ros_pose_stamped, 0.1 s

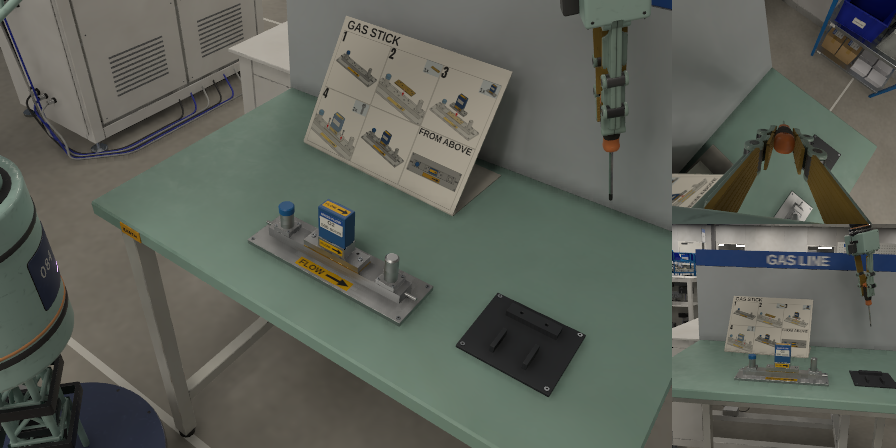R 1063 -166 1212, 25 -8 -96, -31 -95 0, 30. Camera 499 -928 1692, 14 76 -63, 98 -18 0
pose: {position: {x: 1.0628, y: -0.1661, z: 1.2116}, orientation: {x: 0.979, y: -0.153, z: 0.132, w: 0.022}}
gripper: {position: 0.0303}

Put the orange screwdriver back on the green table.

pose: {position: {x: 1.1002, y: -0.1777, z: 1.1680}, orientation: {x: 0.972, y: -0.157, z: 0.175, w: 0.028}}
gripper: {position: 0.0004}
